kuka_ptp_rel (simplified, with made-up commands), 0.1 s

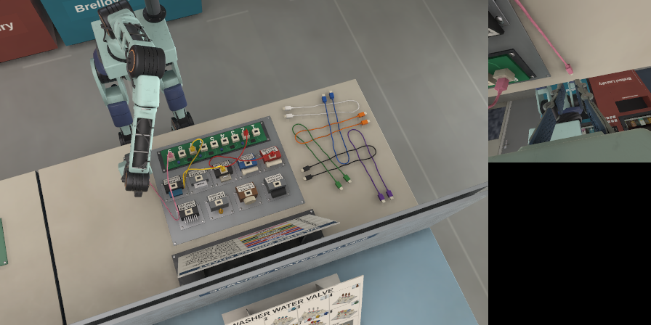R joints -10 58 -31 82 13 85 153, 420 -105 72, -64 -3 -76, 7 -100 -2, 24. Torso joints 389. Base. Camera 1106 17 1550, -33 16 -93, 34 94 3

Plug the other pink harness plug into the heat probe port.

PTP_REL {A1 0.14, A2 0.54, A3 0.13, A4 -0.14, A5 0.16, A6 -0.40, A7 -0.01}
